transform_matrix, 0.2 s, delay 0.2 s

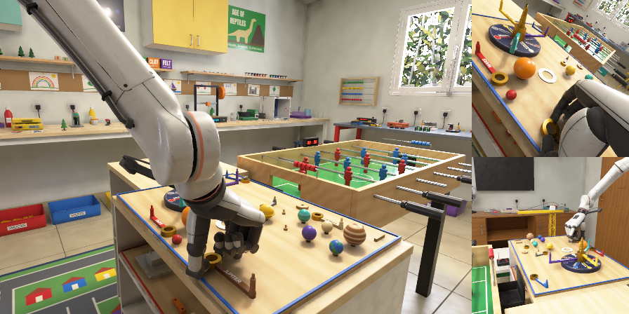R 537 -259 786, -4 10 -99, 91 41 1, 14, tips 24 41 153, 25 92 155, 9 61 100, -14 57 90, -30 56 81. Base. Camera 292 -677 1101, 56 80 -21, 82 -57 2
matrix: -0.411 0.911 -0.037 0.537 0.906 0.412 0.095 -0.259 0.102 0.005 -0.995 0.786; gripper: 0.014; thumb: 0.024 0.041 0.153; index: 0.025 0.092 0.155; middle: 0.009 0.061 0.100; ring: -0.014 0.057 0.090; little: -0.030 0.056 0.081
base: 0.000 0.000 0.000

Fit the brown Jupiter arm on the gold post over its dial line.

matrix: -0.418 0.908 -0.036 0.539 0.903 0.420 0.097 -0.254 0.103 0.008 -0.995 0.819; gripper: 0.000; thumb: 0.026 0.061 0.145; index: 0.028 0.072 0.147; middle: 0.009 0.061 0.093; ring: -0.014 0.058 0.083; little: -0.030 0.058 0.075
